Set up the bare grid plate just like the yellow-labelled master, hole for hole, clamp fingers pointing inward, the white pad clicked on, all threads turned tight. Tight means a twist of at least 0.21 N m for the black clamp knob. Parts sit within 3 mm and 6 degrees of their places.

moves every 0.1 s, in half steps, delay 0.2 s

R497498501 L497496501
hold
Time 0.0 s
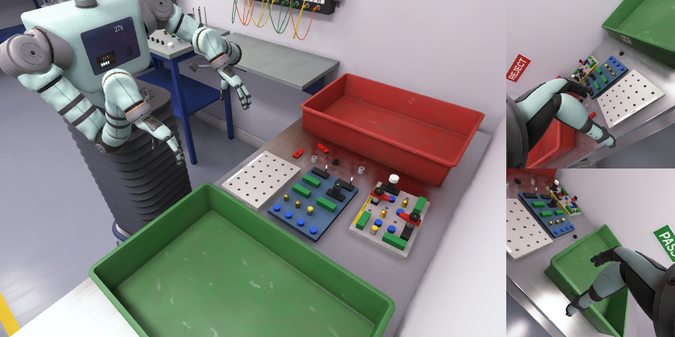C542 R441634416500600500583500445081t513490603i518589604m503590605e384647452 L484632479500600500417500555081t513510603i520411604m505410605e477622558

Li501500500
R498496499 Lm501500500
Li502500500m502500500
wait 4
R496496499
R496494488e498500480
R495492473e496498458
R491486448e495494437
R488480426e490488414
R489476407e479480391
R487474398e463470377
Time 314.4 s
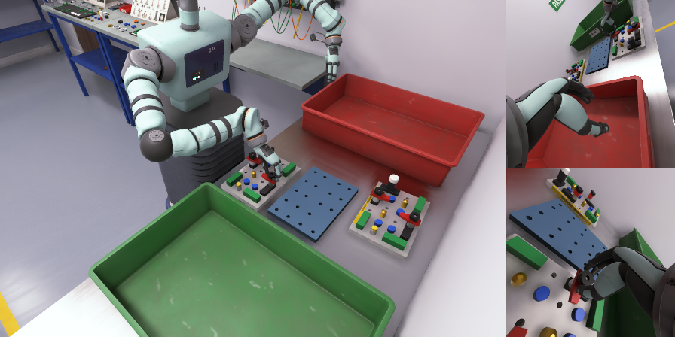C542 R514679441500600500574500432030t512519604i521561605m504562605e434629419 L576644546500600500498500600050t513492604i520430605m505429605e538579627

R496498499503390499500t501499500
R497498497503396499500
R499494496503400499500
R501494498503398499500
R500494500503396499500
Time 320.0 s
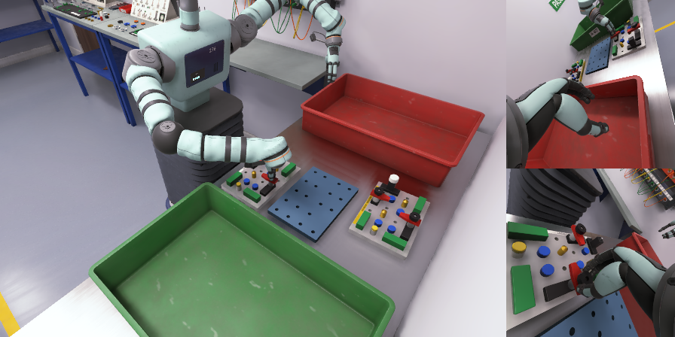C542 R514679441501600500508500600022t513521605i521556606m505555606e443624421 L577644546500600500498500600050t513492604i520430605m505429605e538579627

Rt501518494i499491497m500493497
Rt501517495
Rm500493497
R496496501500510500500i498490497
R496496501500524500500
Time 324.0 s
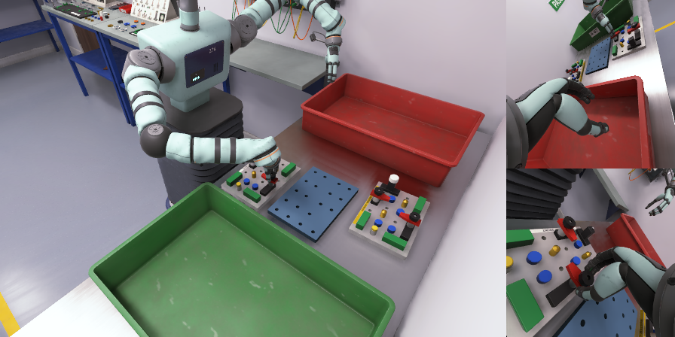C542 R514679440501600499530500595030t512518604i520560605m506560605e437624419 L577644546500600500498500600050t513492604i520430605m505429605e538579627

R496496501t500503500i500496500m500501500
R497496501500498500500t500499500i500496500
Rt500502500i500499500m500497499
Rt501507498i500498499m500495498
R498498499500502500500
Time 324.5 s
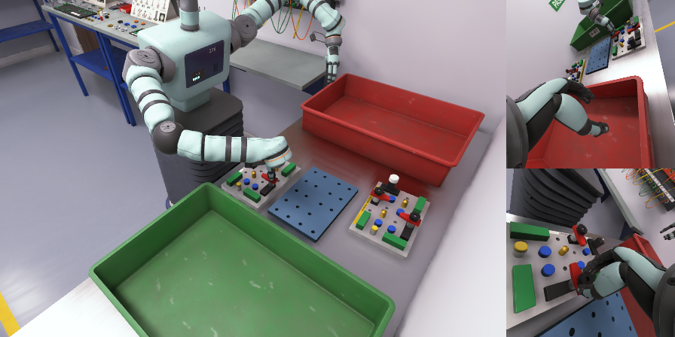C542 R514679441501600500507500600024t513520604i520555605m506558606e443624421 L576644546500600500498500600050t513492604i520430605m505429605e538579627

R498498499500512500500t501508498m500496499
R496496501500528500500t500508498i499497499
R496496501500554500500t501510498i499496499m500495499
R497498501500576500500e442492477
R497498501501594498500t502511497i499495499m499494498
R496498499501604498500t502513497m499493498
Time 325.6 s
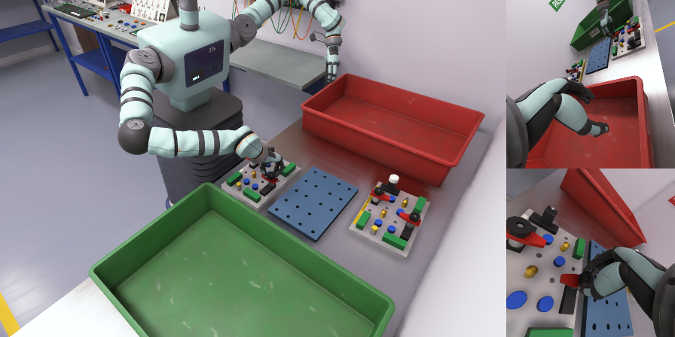C542 R514679441499600499594501534020t513523604i520555605m505556605e424617413 L576644546500600500498500600050t513492604i520430605m505429605e538579627

R500496500501608498500
R500496500499608497500
R500496500498608499500
R500496500497596501500
R500496500496578501500m500493498
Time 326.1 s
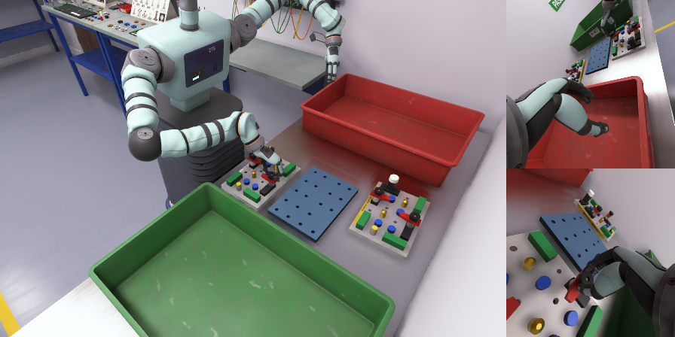C542 R514679441501600501581500442020t513523604i520555604m505556605e430627417 L576644546500600500498500600050t513492604i520430605m505429605e538579627

R498496499496554501500t500506499i500497500m500497499
R498496499497534501500t500499500i500501500m500499500
R498496499500510500500m500501500
R497496501500488500500t501499500i500502500m500502500
R496498501500462500500t501498500i500502500e476498485
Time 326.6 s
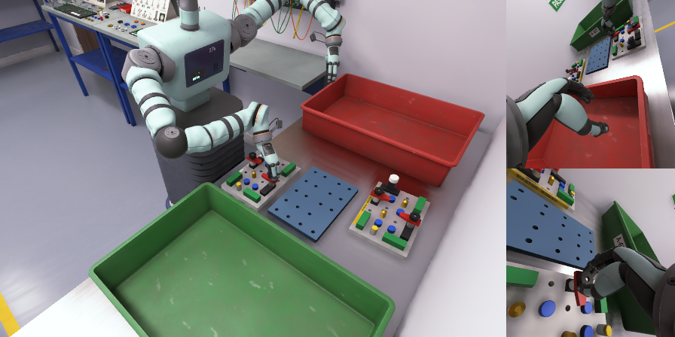C542 R515679441501600500530500405021t512522604i520555605m506557605e444630423 L577644546500600500498500600050t513492604i520430605m505429605e538579627

R496498501500436500500t500497500i500504500m500503500
R496498501500414500500t500496500m500503500
R498496499498398499500m500503500
R496496499498390499500i500502500
R496498501500388500500e449460477
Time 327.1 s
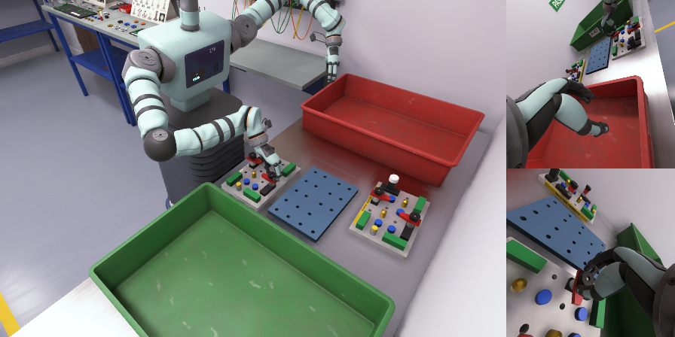C542 R514679441500600500568500427029t513519604i520559605m506560605e434629419 L577644546500600500498500600050t513492604i520430605m505429605e538579627

R496498501502392501500t500499500i500502500m500501500
R496496499503396499500
R498494495503398499500
R499494496501398498500
R501494498503398499500
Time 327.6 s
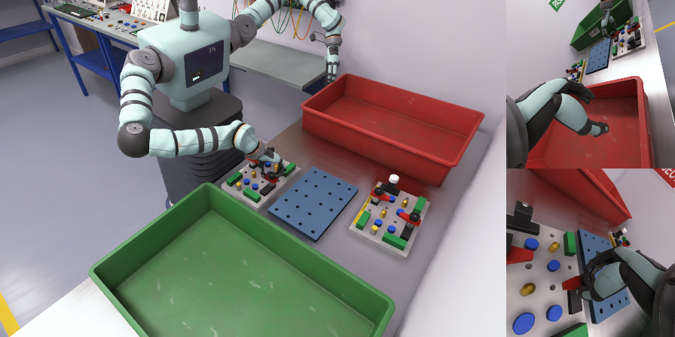C542 R514680442499600499598501520033t513517604i520562605m506562605e423620414 L576644546500600500498500600050t513492604i520430605m505429605e538579627

R500494500503396499500
R499494502502400501500t500504500i500497500m500495500
R497496503502416501500t500505500i500496500
R497496501502438501500m500495500
R499496502500460500500t500504500i500496500m500495500
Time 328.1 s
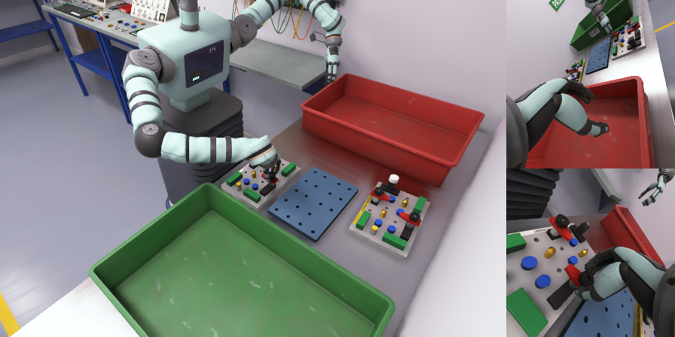C542 R514679441501600499541500591032t513517604i520562605m506562605e435623417 L576644546500600500498500600050t513492604i520430605m505429605e538579627

R500496500498478499500t500499500m500495500
R497498501499490502500i500497501m500495500
R497498501i500497500m500500499
Ri500496500
Ri500495500
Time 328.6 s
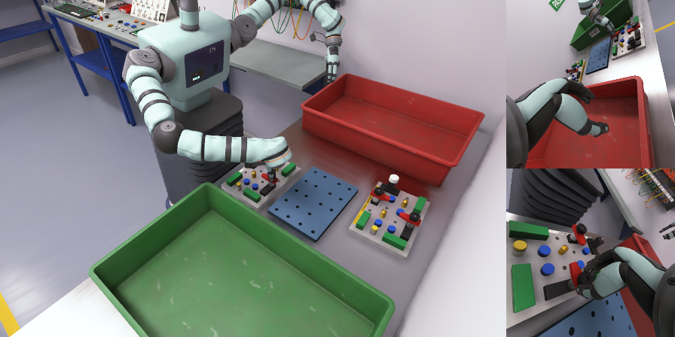C542 R514679441501600500507500600024t513519604i520557605m506555606e444624421 L576644546500600500498500600050t513492604i520430605m505429605e538579627

Rt500503500i500499500m500498500
Rt500509499i499496499m499494499
R497498497t501515497i499494498m499492498
Rt501512497m500494498
Rt501510498m500495498
Rt501509498
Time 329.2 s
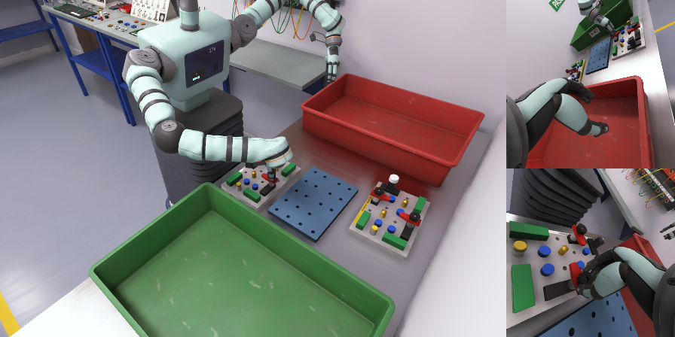C542 R514679441500600500507500600021t513521604i520555606m505554605e444624421 L577644546500600500498500600050t513492604i520430605m505429605e538579627

Rt501511498m500494498
Rt502513496i498492497m500493497
R496498499498510499500t502514496m500492497
R496498499498522499500
R496498499501546498500
R496498499501570498500
R496498499500590500500
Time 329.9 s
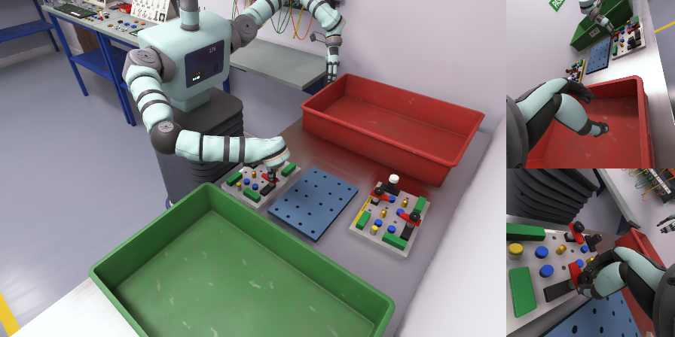C542 R514679441500600499519501598020t513522604i520555605m506554605e442624420 L577644546500600500498500600050t513492604i520430605m505429605e538579627

R496498499500604500500e435474475
R494498498501604498500
R494498498501600496500
R496498501503596497500e479492495
R495500502503594499500e488530504
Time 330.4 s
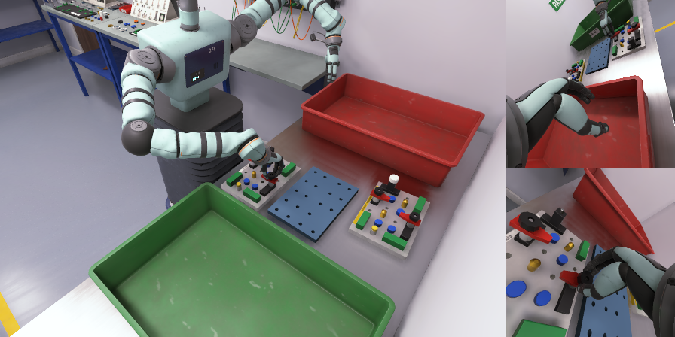C542 R514679441499600498588502548020t513522604i520555605m506554605e426619414 L577644546500600500498500600050t513492604i520430605m505429605e538579627

R496498501501598498500
R496498499499606497500
R497498501499608497500
R497498501499608497500
R497496501498602499500
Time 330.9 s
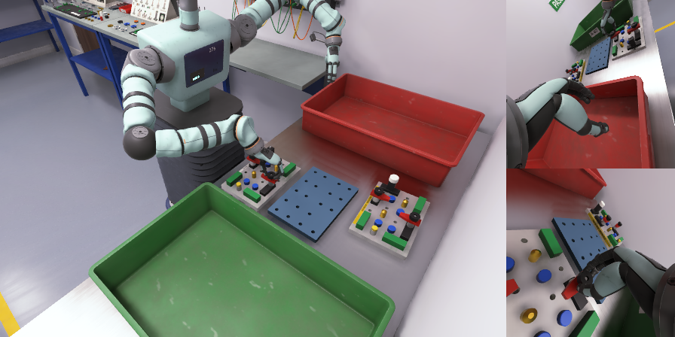C542 R514679441500600500590501457020t514522604i520555605m506554605e426624415 L576644546500600500498500600050t513492604i520430605m505429605e538579627

R497496501498584499500
R499496502498564499500t500509498i499494499m499495499e555502524
R497496501498542499500t500502500i500499500m500499500
R497498501498520499500t500499500i500501500m500501500
R497498501500498500500i500502500m501501500
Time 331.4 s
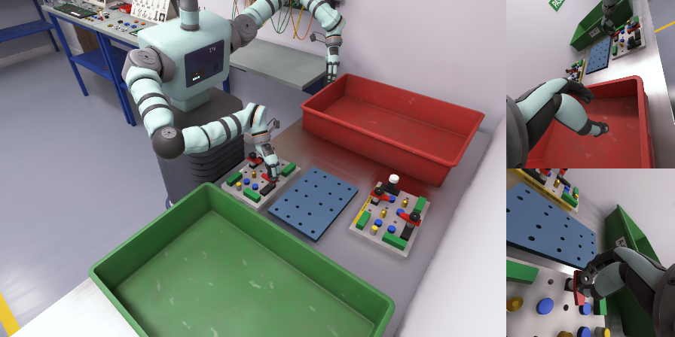C542 R514679441501600500535500406021t513522604i520555605m505554605e441629422 L577644546500600500498500600050t513492604i520430605m505429605e538579627

R497498501500474500500t501499500i500502500m500502500
R497498501500446500500t501498500i500502500m500502500
R496498499500422500500t500495500i500505500m500507500
R496498499500404500500t499496500m500507499
R498496499500394500500
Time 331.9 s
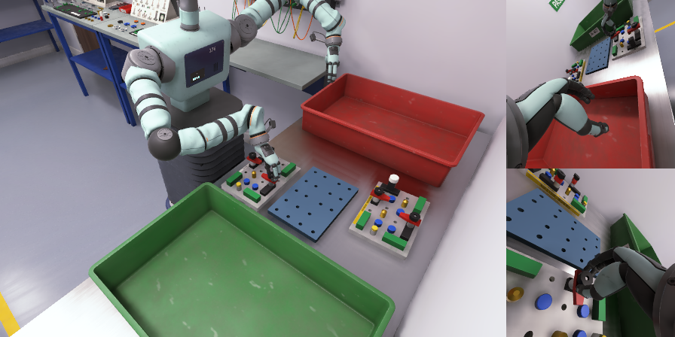C542 R514680441500600500556500417026t514519604i520558605m506557605e439630421 L577644546500600500498500600050t513492604i520430605m505429605e538579627

R498496499500390500500m500502500
R496498499502390501500
R496496499503394499500m500499501
R499494497503398499500
R501496496503400499500
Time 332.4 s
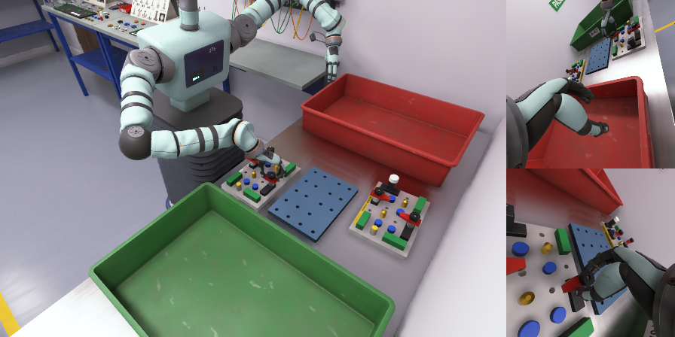C542 R514680441498600499600502502035t513516604i520562605m506564605e424623414 L576644546500600500498500600050t513492604i520430605m505429605e538579627

R503494499503398499500
R499494502503396499500
R499496504503398499500t500502500i500497500m500497500
R499496504502410501500t500505500i500495500m500494500
R499496502499428502500i500495500
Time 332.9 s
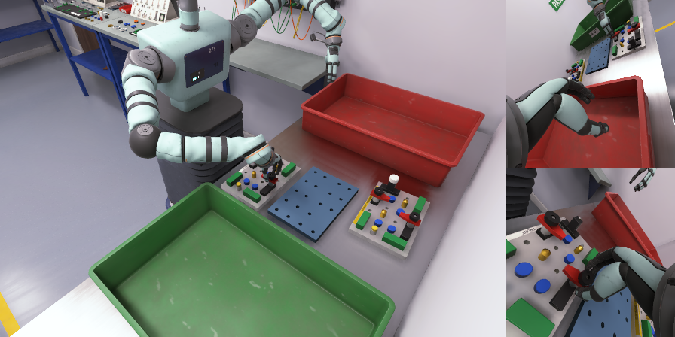C542 R514680440501600499555501584034t513516604i520562605m506563606e430623416 L576644546500600500498500600050t513492604i520430605m505429605e538579627

R499494502500450500500t500505500i500494500m500494500
R497496503500472500500t500504500i500499500m500499500
R496496501499488502500t500504500m500500499
R496496499499496502500t500504499i500496499m500497499
Rt501509497i499492498m499492497
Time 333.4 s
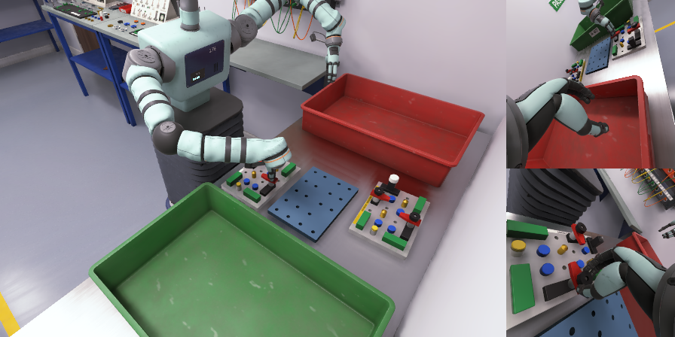C542 R514679441501600500508500600024t513521605i520557606m506557606e443625421 L577644546500600500498500600050t513492604i520430605m505429605e538579627

Rt501510497
hold
R496496501500504500500t501511497
R496496501500514500500
R496498501500530500500
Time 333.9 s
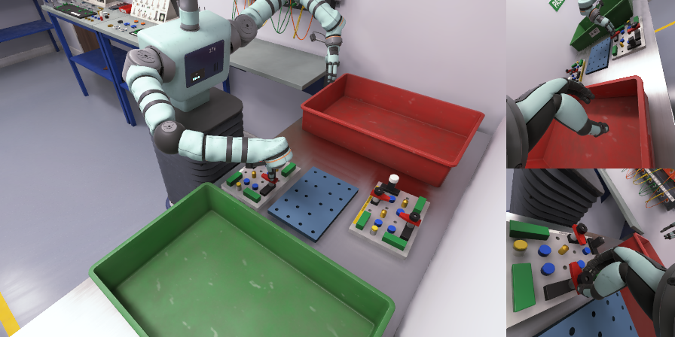C542 R514679441500600500507500600021t513522604i520555605m505555605e444624422 L577644546500600500498500600050t513492604i520430605m505429605e538579627

R496498499501554498500e456496480
R496496499501578498500t501512497i499494498m500493498
R496496499500596500500t501513497i499493498m500492498
R494498498500604500500t502515496i499492498m500491497
R494498498501604498500
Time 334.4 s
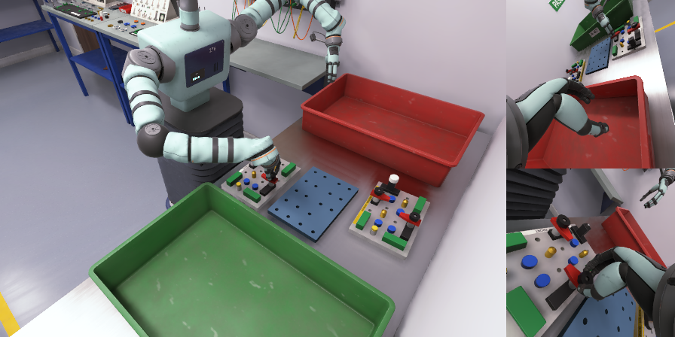C542 R514680441500600499554501584021t512522604i520555605m505555605e434623417 L577644546500600500498500600050t513492604i520430605m505429605e538579627

R496498501501598498500
R495498502501594498500e484508498
R495498502501596498500
R496498501501602498500
R497498501499606497500
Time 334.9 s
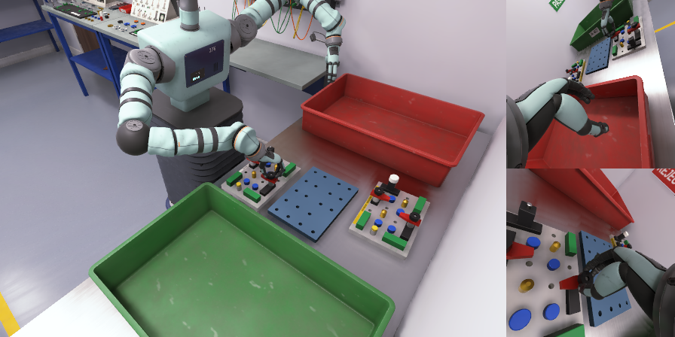C542 R514680441499600500600501507020t512523604i521555605m505555605e423618414 L577644546500600500498500600050t513492604i520430605m505429605e538579627

R497498501499608497500
R497498501498606499500
R497496501498594499500
R499496502498578499500t501514496m500492497
R499496502497556501500t501507499i499496499m500496499
